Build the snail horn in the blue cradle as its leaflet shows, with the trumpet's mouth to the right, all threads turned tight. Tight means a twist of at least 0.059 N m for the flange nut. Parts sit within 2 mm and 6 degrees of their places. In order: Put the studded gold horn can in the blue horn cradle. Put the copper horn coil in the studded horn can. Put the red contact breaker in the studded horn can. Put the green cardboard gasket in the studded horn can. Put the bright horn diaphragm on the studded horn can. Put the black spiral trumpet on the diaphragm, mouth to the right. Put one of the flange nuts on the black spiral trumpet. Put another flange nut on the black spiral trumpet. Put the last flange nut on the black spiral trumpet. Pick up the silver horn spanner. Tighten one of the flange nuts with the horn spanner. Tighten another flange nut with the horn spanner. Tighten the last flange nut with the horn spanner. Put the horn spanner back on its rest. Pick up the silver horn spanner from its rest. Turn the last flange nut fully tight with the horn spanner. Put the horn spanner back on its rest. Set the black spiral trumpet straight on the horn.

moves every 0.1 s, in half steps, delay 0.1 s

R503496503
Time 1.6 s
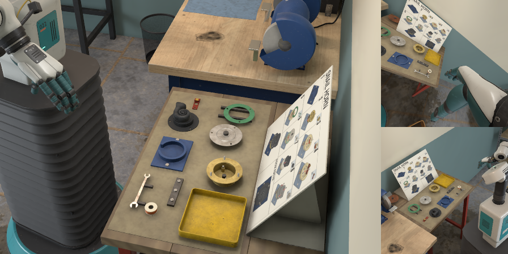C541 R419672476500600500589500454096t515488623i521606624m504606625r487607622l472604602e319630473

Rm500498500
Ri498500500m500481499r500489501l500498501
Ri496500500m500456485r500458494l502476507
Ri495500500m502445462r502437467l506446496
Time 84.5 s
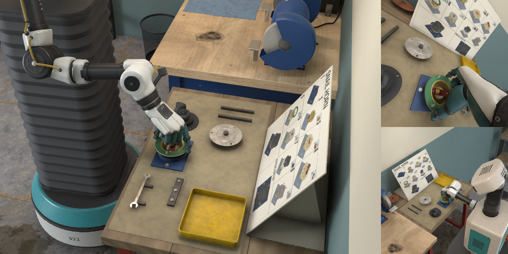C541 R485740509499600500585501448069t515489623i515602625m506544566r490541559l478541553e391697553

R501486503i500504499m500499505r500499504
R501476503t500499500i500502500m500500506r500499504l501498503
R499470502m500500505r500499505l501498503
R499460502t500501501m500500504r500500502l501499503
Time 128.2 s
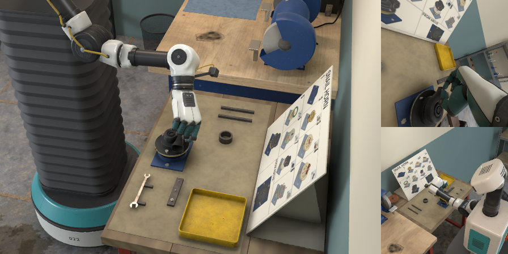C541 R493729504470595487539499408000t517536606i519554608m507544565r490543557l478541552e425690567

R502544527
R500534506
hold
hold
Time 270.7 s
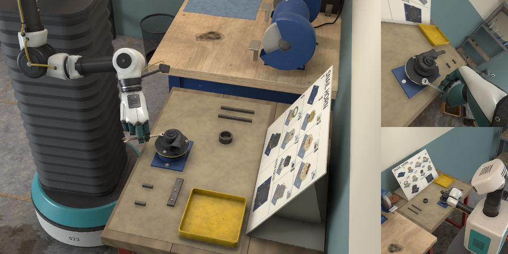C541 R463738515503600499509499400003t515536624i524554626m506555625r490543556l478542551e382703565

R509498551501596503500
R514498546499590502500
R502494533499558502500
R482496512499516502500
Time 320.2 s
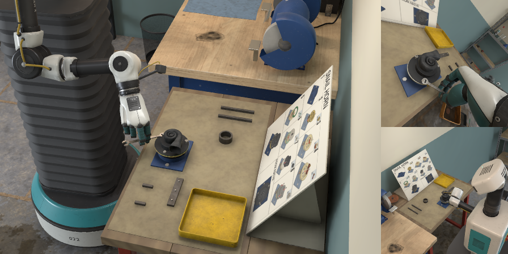C541 R463738515503600499512498401003t514536624i524554626m506555625r490543556l478542551e386705568

R509498551501598503500
R512496550502592501500
R502494533499558502500
R484492513499516502500
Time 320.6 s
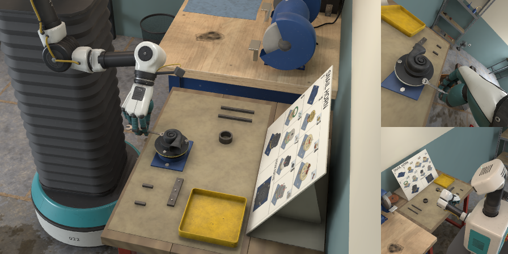C541 R464739523501600498459499409003t514536624i524554626m506555625r490543556l478542551e400704577

R469494477499456502500
R469494444500408500500
R483494424500378500500
R503494424500374500500
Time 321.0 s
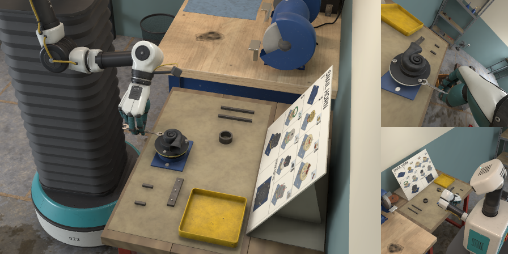C541 R460738520501600498474498403003t514536624i524553626m506555625r490543556l478542551e392705574

R521494437500388500500
R528494457498410499500
R523494479499446497500
hold
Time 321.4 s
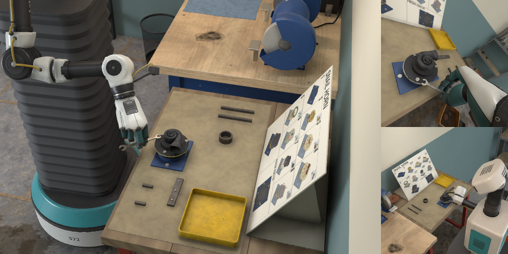C541 R462738508501600499545499411003t514536624i524553626m506555625r490543556l478542551e374698553

R504496501501494498500
R502496501t502511496
hold
hold
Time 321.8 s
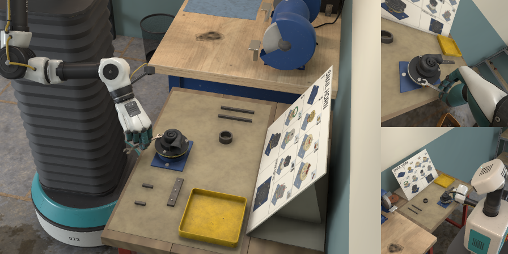C541 R464738507502600499554498416003t514536624i524553626m506555625r490543556l478542551e372696550

hold
hold
hold
R501496503500502500500
R501498503501506496500
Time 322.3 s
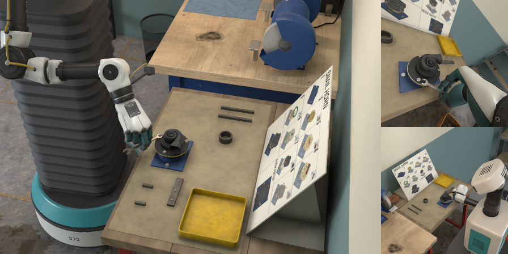C541 R464738507502600499554498416003t514536624i524553626m506555625r490543556l478542551e372696550

R503500503502508494500
R504502506502506494500
R507502509
R510502513
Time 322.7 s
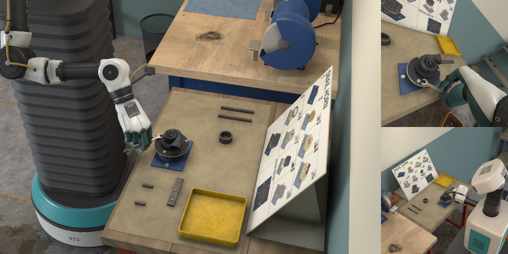C541 R464738507505600501551498414003t514536624i524553626m506555625r490543556l478542551e372696551

R510500517500506500500
R500498528500538500500
R486498540500574500500
R484498552500598500500
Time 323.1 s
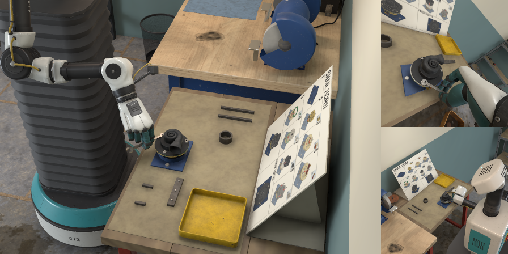C541 R465739510505600500544498410003t514536624i524553626m506555625r490543556l478542551e375699555

R490496556499604502500
R503498557501604503500
R509496553501598503500
R499494534499562502500i498493497
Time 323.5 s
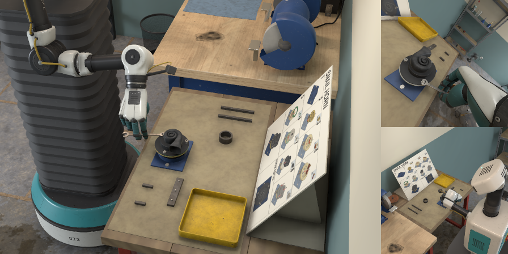C541 R463739519505600497481498402003t514536624i524553626m506555625r490543556l478542551e391705573

R483492510499516502500
R470494473500456500500
R474494442500408500500t502510497
R492494423500380500500
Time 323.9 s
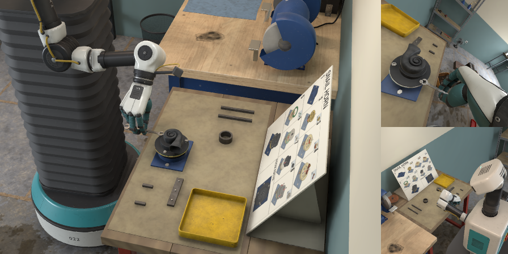C541 R462738522504600497464498407003t514536624i523553626m506555625r490543556l478542551e395705575

R513492425500374500500
R528492440500388500500
R534494460499410497500
R525494480499446497500
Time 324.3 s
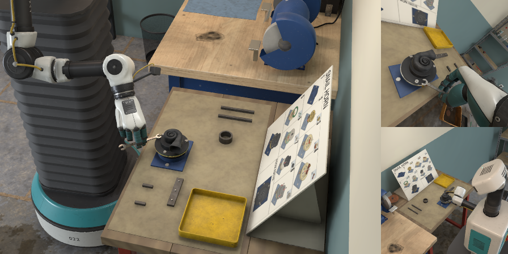C541 R462738508504600500539499408003t514536624i523553626m506555625r490543556l478542551e373698554

R513496494499476497500
hold
hold
hold
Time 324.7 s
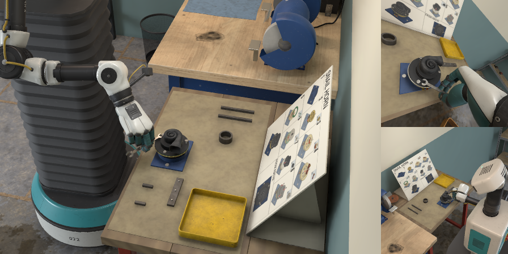C541 R465738505505600501559498420003t514536624i523553626m506555625r490543556l478542551e371694547

R500496500
hold
hold
R503498503499498504500
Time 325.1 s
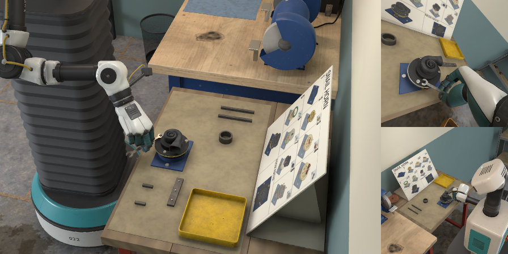C541 R465738505505600501559498420003t514536624i523553626m506555625r490543556l478542551e370694547

R505498504495498507500
R507500505
R507502509
R508502512
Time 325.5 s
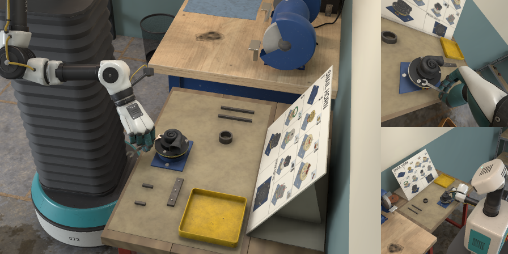C541 R466738505502600499560498420003t514536624i523553626m506555625r490543556l478542551e372695549

R507500516500504500500
R497498525500532500500
R486498535500564500500
R481496546500588500500
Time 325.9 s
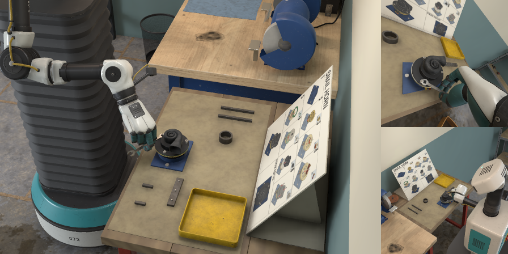C541 R466739507502600499555498417003t514536624i523553626m506555625r490543556l478542551e375698552

R485496552500596500500
R494496553500598500500
R502498553499598502500
R509498551499598502500
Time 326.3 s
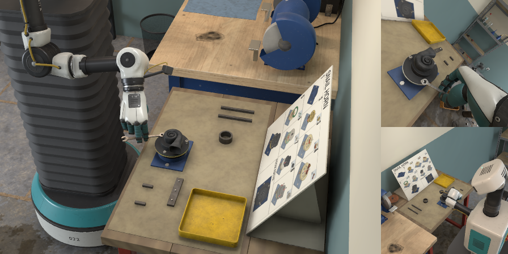C541 R463739516502600498500498400003t514536624i523553626m506555625r490543556l478542551e387705569

R513496548499594502500
R503492536499562502500
R485490516499520502500
R470492479500460500500
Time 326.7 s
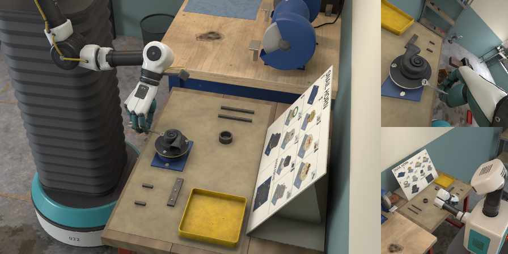C541 R465738525500600497446498416003t514535624i523553626m506555625r490543556l478542551e405703578

R467494448500412500500
R481494425500380500500
R501494423500374500500
R519494437500388500500
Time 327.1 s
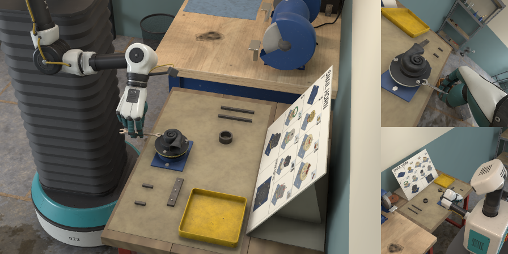C541 R460738517500600498487498401003t515535624i523553626m506555625r490543556l478542551e388705570

R529494456498408499500
R524494477499442497500
R514494493
hold
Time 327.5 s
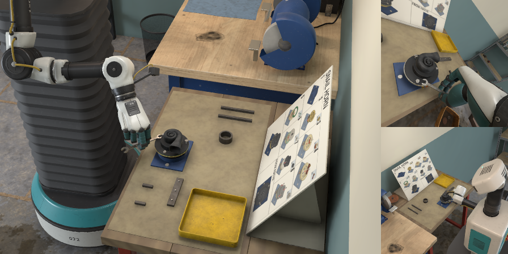C541 R463738507501600498547498412003t514535624i523553626m506555625r490543556l478542551e374698553

hold
hold
hold
hold
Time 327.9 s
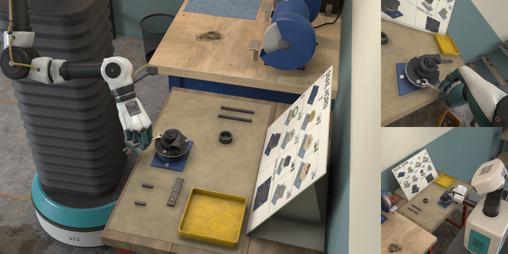C541 R464738507502600499549498413003t514535624i523553626m506555625r490543556l478542551e374697552

hold
hold
hold
hold
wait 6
